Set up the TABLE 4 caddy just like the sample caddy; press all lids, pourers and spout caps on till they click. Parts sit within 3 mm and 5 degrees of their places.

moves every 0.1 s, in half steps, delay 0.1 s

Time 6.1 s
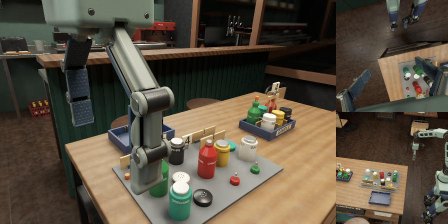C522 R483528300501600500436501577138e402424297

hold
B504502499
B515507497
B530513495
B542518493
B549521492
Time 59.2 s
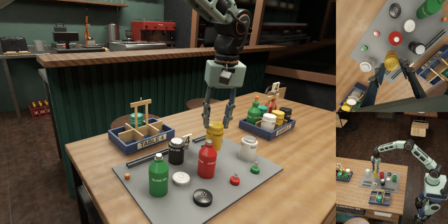C522 R536562399500599511400501494048e469462346

R414458546500480500500
R410470547499478503500
R411482549499478503500
R411496549500478500500
R408506547500478500500
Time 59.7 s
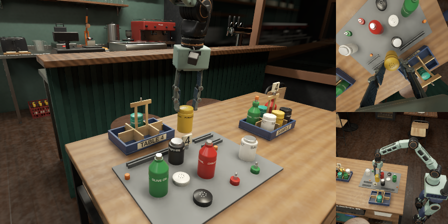C522 R513554411498599510403501475048e457450348

R408512547501478502500
R410516547501480502500
R414520546500480500500
R418522544500480500500
R437522533501484502500
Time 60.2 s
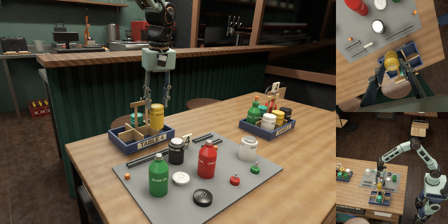C522 R488559424496599510410501456048e449445353

R460522520501490502500
R484512508
hold
R500498500
hold
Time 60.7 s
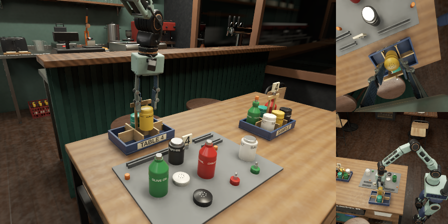C522 R481562428495599510413501451048e448446357

R500502500
R500518500
R500534500
R499546498
R499548498
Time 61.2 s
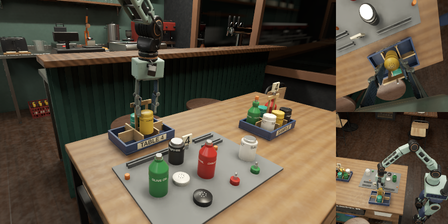C522 R481568429495599510413500451048e449448358

R499540498502500499500
R500526500
hold
R500502500500500500510
R500502500
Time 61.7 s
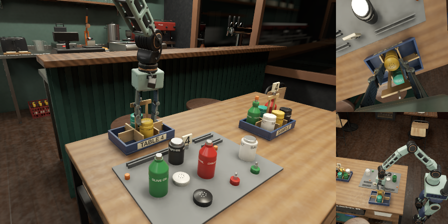C522 R481575428495599510413501451049e451451360

hold
hold
hold
hold
R503480497500502500500
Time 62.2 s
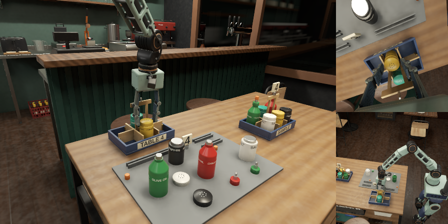C522 R481576428495599510413501451058e452451360

R508460487499504498505
R518448466497510499500
R532450445497518499500
R545468426496526501500
R553484411496530501500
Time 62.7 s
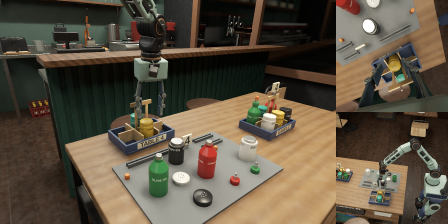C522 R486565419498600510408502460063e448445354

R557494405496532499500
R556494403496534499500
R557494405496532499500
R555496406494530500500
R555496406494532500500
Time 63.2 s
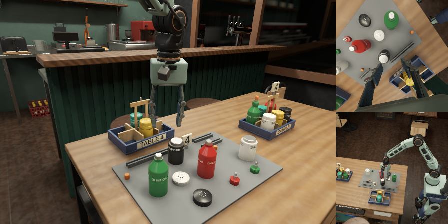C522 R501563393500600506401501489063e448441343

R554498408496532499500
R553510411496530499500
R550526416496528499500
R544550424496526501500
R540568430496524501500
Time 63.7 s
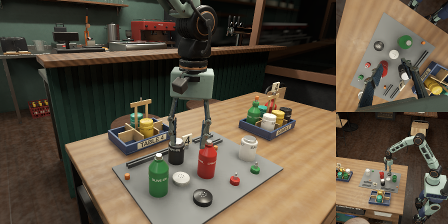C522 R515566369501600503402501517063e452441336

R538580437496522499500
R534580444496518499500
R523566461497512499500
R513548477499508498500
R505526490499504498500
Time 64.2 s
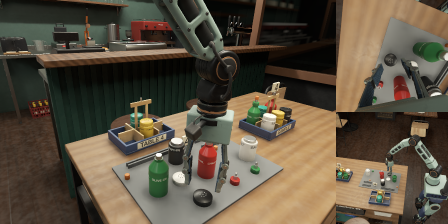C522 R523585355500600500406500533063e464453335

hold
hold
hold
R500510500
R500522500
